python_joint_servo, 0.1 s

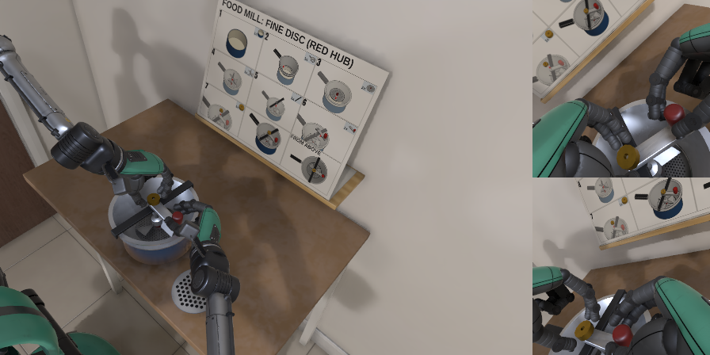R joints 38 73 -52 126 105 -16 34, 427 -70 151, -14 90 -42, 99 16 0, 16, tips 15 30 124, 24 61 125, 7 61 125, -10 41 65, -21 39 59. L joints 124 28 -114 126 64 -69 100, 423 2 153, -1 -1 -100, -100 10 1, 32, tips 15 -23 124, 24 -70 125, 6 -70 125, -10 -40 66, -22 -39 60. Torso joints 237. Base. Camera 152 -478 804, 55 39 -74, 65 -75 10
right.servo_j([0.671, 1.277, -0.910, 2.199, 1.826, -0.279, 0.591])
right.gripper.move(0.016)
right.move_thumb(0.015, 0.030, 0.124)
right.move_index(0.024, 0.061, 0.125)
right.move_middle(0.007, 0.061, 0.125)
right.move_ring(-0.010, 0.041, 0.065)
right.move_little(-0.021, 0.039, 0.059)
left.servo_j([2.166, 0.494, -1.992, 2.202, 1.116, -1.206, 1.742])
left.gripper.move(0.032)
left.move_thumb(0.015, -0.023, 0.124)
left.move_index(0.024, -0.070, 0.125)
left.move_middle(0.006, -0.070, 0.125)
left.move_ring(-0.010, -0.040, 0.066)
left.move_little(-0.022, -0.039, 0.060)
torso.move(0.237)
base.move(0.000, 0.000, 0.000)

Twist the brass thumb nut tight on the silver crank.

right.servo_j([0.670, 1.277, -0.909, 2.198, 1.828, -0.279, 0.590])
right.gripper.move(0.014)
right.move_thumb(0.015, 0.032, 0.125)
right.move_index(0.024, 0.062, 0.125)
right.move_middle(0.007, 0.060, 0.125)
right.move_ring(-0.010, 0.041, 0.064)
left.servo_j([2.140, 0.289, -1.944, 2.053, 1.304, -1.525, 2.196])
left.gripper.move(0.031)
left.move_little(-0.021, -0.039, 0.060)
